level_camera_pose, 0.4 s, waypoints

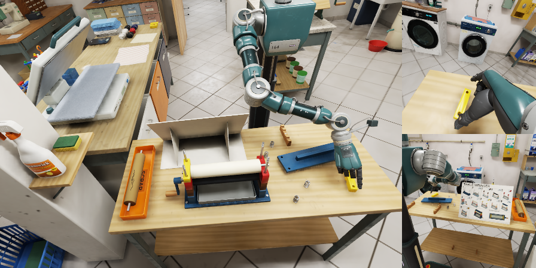R 535 740 462, 41 91 -9, -20 0 -98, 72, tips 15 -12 123, 15 106 124, 6 43 74, -10 40 66, -21 39 59. Base. Camera 1630, -7 71 70, 100 10 0
R634685366541591491480500402072t500500500i500500500m500500500r500500500l500500500 B500500500

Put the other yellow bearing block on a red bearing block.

R634696366541591491479499402072i500501499r500500499l500500499
